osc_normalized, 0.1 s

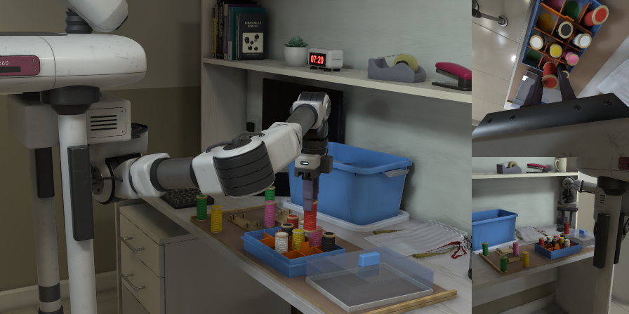R 656 -125 163, 1 0 -100, 79 62 1, 30. Base. Camera -170 -1272 579, 47 86 -22, 88 -48 1

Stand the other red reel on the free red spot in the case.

[0.000, -0.020, -0.008, 0.010, 0.000, -0.010, 0.52, 0.000, 0.000, 0.000]
